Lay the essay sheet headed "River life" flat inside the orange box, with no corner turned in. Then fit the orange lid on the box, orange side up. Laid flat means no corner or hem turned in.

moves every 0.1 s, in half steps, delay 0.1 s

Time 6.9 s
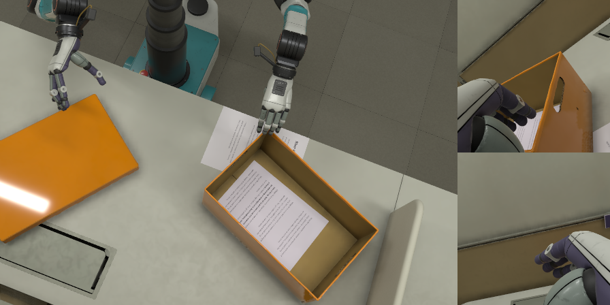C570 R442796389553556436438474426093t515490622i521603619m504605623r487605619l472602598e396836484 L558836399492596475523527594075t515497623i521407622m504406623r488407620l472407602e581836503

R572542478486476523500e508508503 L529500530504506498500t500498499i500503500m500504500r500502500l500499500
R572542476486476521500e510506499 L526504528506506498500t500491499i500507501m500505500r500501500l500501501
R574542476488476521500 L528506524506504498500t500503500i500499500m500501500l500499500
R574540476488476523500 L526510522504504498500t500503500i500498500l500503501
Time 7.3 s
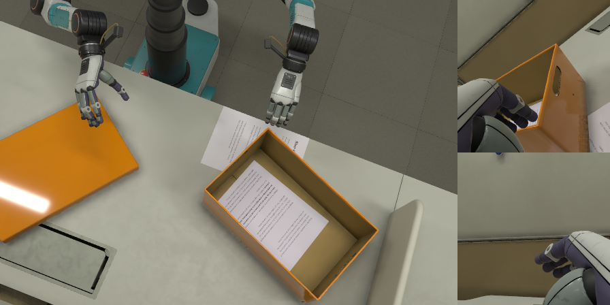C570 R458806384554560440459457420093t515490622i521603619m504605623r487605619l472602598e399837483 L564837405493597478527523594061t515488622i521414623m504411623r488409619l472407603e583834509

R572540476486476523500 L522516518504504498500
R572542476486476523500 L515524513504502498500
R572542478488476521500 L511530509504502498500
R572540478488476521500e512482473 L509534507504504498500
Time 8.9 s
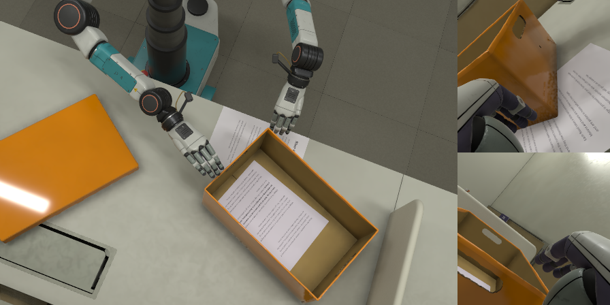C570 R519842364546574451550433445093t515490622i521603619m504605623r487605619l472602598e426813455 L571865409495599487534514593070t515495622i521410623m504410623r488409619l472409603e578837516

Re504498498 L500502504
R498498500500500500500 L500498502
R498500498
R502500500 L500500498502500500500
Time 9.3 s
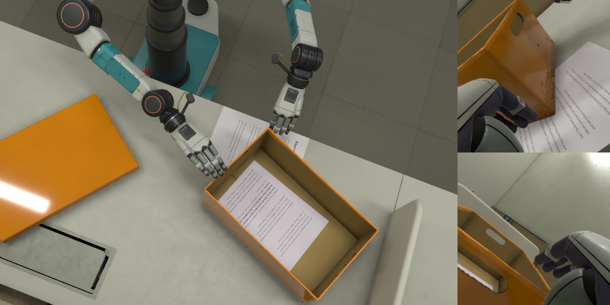C570 R520842364546574451551433446093t515490622i521603619m504605623r487605619l472602598e426812455 L571866409495599487534514593070t515495622i521410623m504410623r488409619l472409603e578837517

R504510504 L500514496510500495500
R502520504 L497528492519500492500
R502524504 L497538488525500492500
R503522508 L497540488525500490500
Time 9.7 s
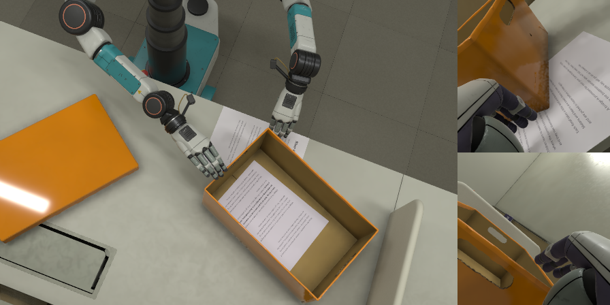C570 R520846364546574451550433445093t515490622i521603619m504605623r487605619l472602598e428815456 L571872408500600500534500594070t515495622i521410623m504410623r488409619l472409603e581836510

R502514506 L498534494517500493500
R500510502 L498528500
R500506500 L500522502
R500508500 L500516500
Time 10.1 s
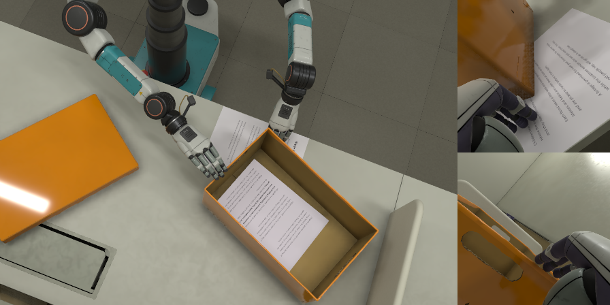C570 R521849365546574451550433446093t515490622i521604619m504606623r487605619l472602598e429817457 L571878408503600508534491594070t515495622i521410623m504410623r488409619l472409603e582836506

L500510498
hold
Rm500497501 L500506502m499498501
Ri500498501 Lm499497501
Rm500496501
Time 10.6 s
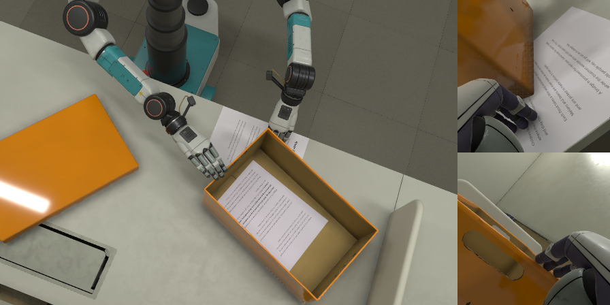C570 R521849365546574451550433446093t515490622i521604619m504607623r487606619l472602598e429817458 L571879407503600507534493594069t515495622i521410623m504412623r488409619l472409603e581836506

Lm499496501
R500506500m500495501 L500510502
R500510500 L500514504m499495501
L505518516494500504500
Ri501497501m501494501 L510522529487500507500m499494500
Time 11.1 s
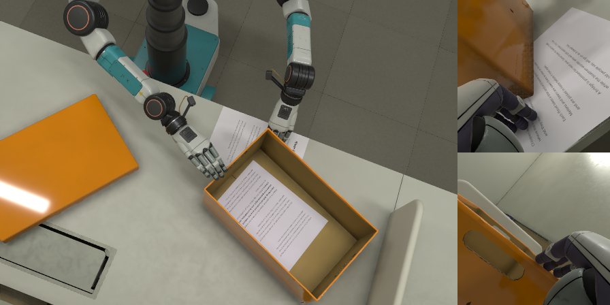C570 R521849365546574451550432446093t515490622i521605618m504607623r487606619l472602598e430818458 L571879408502600503534497594070t515495622i521410623m504410623r488409619l472409603e580837509

L513526537483500507500
Rm501493501 L513526537481500508500
Ri500496501m500493501r500498501 L515526539479500510500m500506501
R498508500 L515524541477500510500i500505501m500509501
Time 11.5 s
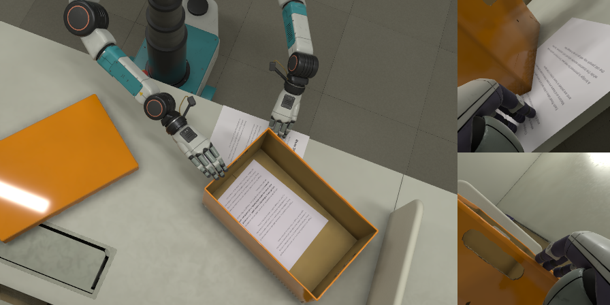C570 R521849365546573450550432446093t515490622i522605618m505606623r488606619l472602598e430818458 L573882414494599484534517592077t515495622i521405622m503400622r488409619l472409603e574838523

Ri500496502 L515522537475500510500i500507501m500511501
Rm499493501r500499500 L512520529471500512500i500508501m501512501
Ri500495502r500500499 L510516519469500513500i500509502m501513501
Rr500499500 L505510510469498511500i500508501m501512500
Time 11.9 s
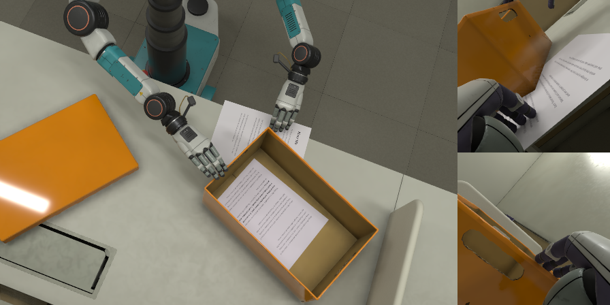C570 R521849365547573450550432446093t515490622i522604619m504606622r487606619l472602598e430818458 L575885419485591461532542585073t515495622i521408622m504406623r488409619l472409603e565841532

Rr500498500 L502506504469498511500i500507501m501511500
Rr500499501 L502504500471500510500
L502502500483500507500i500499500
L500500500494500502500i500496500m500499500
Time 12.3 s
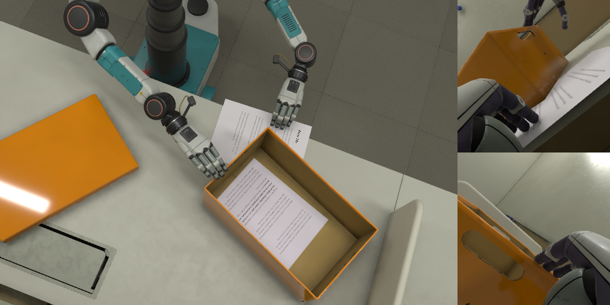C570 R521849365547573450550432446093t515490622i521604619m504605622r487606619l472602598e430818458 L575885418479580444528560575065t515495622i521415623m504417623r488409619l472409603e555847530

Lm500495500
Rm500494502 L500498500i500497500m500494500
Rr500500499
Lm500497500
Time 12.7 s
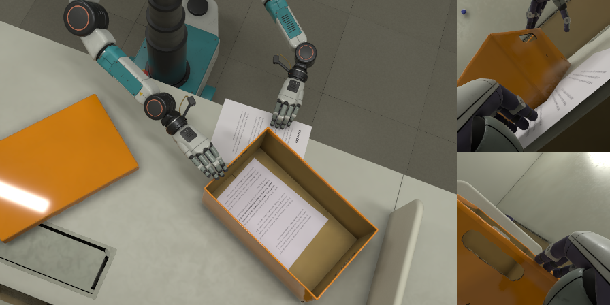C570 R521849365547573450550432446093t515490622i521604619m504605623r487606619l472602598e430818458 L575885418479580444528560575070t515495622i521410623m504411623r488409619l472409603e554847530

Ri499495501r500499500 L498500500494496500500t500497500i500504500m500504499r500503500l500498499
L492498503486492501500t500494500i500507500m500508499r500507500l500500501
Rr500500501 L488496505480490500500t500491500i500510500m500512500r500510500l500504502
L489494507476490500500t500490500i500510500m500512500r500511500
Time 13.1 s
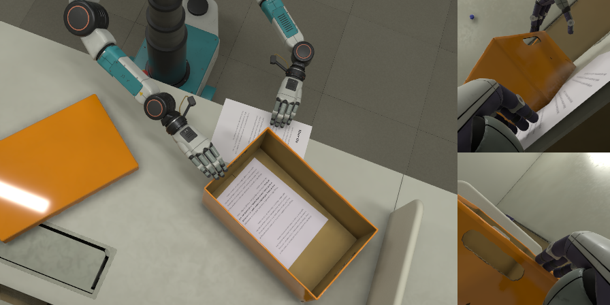C570 R521849365547573450550432446093t515490622i521604619m504605623r487606619l472602598e430818458 L574884419482574435524567570058t515490622i521417623m504418623r488415619l472409604e547850531

Ri500495502 L487494507476490500500t500492500i500511500m500511500r500511500l500506502
Rm500494501 L486494505476488500500t499494500i500511500m500510500r500511500l500507502e452510500
L486496505474488500500t499495500i500505500m500505500r500505500l500509502e462506503
L486498505476488502500t500495500i500504500m500504500r500505500l500510502e464506501
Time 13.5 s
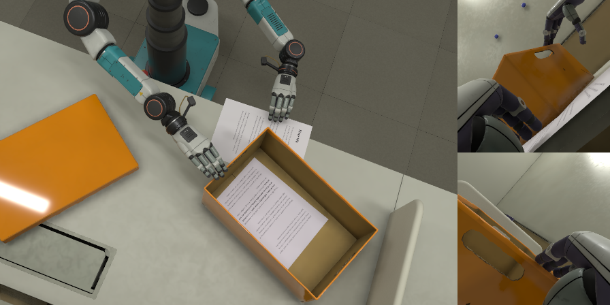C570 R521849365546573450550432446093t515490622i521604619m504605623r487606619l472602598e430818458 L571882420488560421518580558036t515481622i521429623m504431623r488428620l472418606e536852531

Rm500494500 L488496505476488502500t500494500i500503500r500504500l500509502e466506497
L488494505478490500500t500496500l500508501e470504496
Ri501494501 L490498503484492499500t500496500l500506500e480504496
L496500500t500499500l500504500
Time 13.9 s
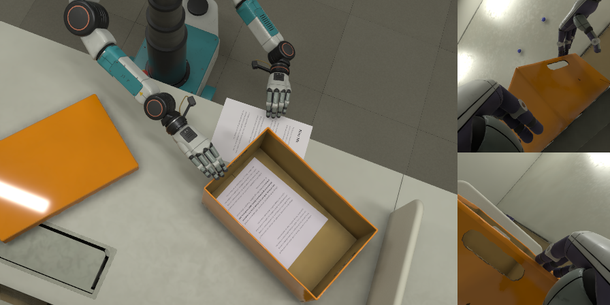C570 R521849365546573451550432446093t515490622i521604619m504605622r487606619l472602598e430818458 L569881420495547412514588545029t515476622i521432623m505432623r488432619l473428608e529853530

Rr500502499 L500500500498500500500t501491497i500505499m500503499
Ri500493502r500499500 Lt500499500i500501500m499500500
Ri500491503r500499500 Lt500496499i500501500m499500500
Ri500489503m500495501 Lt501489497i499505499m500502499
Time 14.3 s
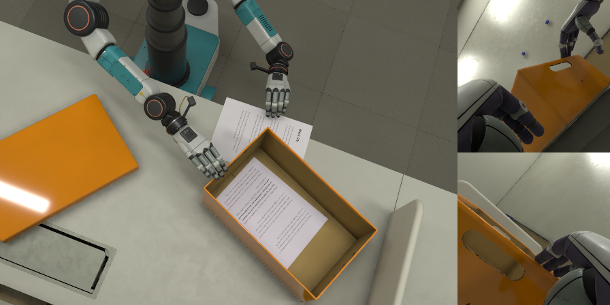C570 R521849365546573451550432446093t515490622i521603619m504604622r487606619l472602598e430818458 L569881420495546411514588545023t515472621i521434623m504433622r488432619l473430608e529854530

Ri500488503 Lt500498500i500499500m501500500
Ri500487503m500495502 Lt506490501i500508499m500494501r500495500l500495500
Lt506492501i500508499m500493501
Ri499487503m500496501 Lt505491500
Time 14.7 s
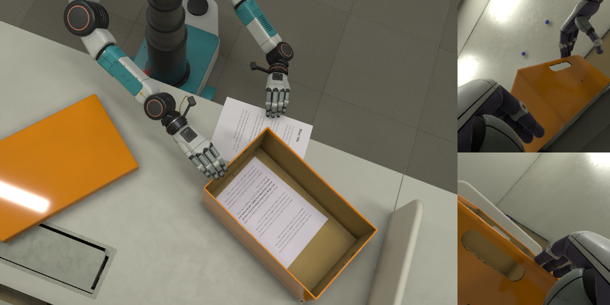C570 R521849365547573451550432446093t515490622i521602619m504603624r487605619l472602598e430818458 L569881420495546411514588545012t520462621i521441622m504429623r488428620l473426608e529854530

Rm500497501 Li500507498
Rm500498500
hold
Rm500499500
